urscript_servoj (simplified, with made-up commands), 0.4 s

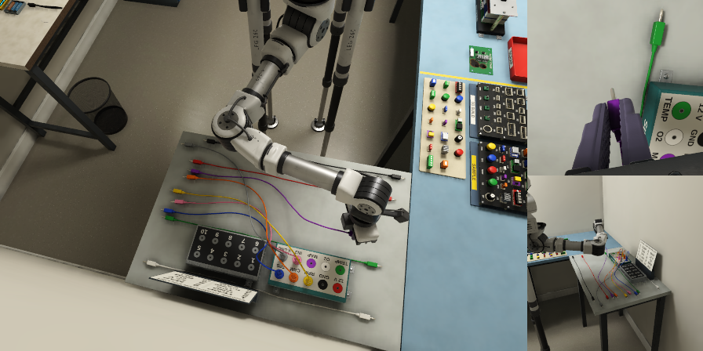R joints 34 82 -84 101 -101 92 -35, 756 151 97, 11 5 -99, 97 19 12, 11. Torso joints 662. Base. Camera 967 -36 952, -39 -7 -92, -6 100 -5
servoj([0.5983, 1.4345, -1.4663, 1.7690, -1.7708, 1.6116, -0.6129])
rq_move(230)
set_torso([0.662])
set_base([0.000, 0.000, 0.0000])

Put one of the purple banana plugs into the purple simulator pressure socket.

servoj([0.4967, 1.5762, -1.6465, 1.6277, -1.8971, 1.7230, -0.7934])
rq_move(255)
set_base([0.000, 0.000, -0.0001])
